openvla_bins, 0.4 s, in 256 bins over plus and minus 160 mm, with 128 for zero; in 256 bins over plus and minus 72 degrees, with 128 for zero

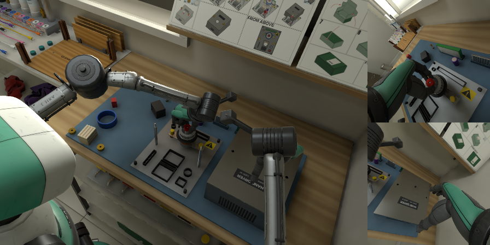R 201 98 663, -3 67 74, 65 -55 52, 96, tips 15 -12 123, 21 106 124, 4 106 125, -13 107 122, -28 104 102. L 14 15 933, -4 66 75, 55 64 -54, 17, tips 16 -30 124, 24 -62 125, 6 -63 125, -10 -40 62, -21 -39 56. Base. Camera 811, 4 -66 -75

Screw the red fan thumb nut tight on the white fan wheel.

128 128 128 128 128 128 255 128 128 128 128 128 128 128 128 128 128 128 128 128 128 128 128 129 129 126 153 156 6 129 124 127 128 129 128 127 129 128 128 128 126 128 128 127 128 128 128
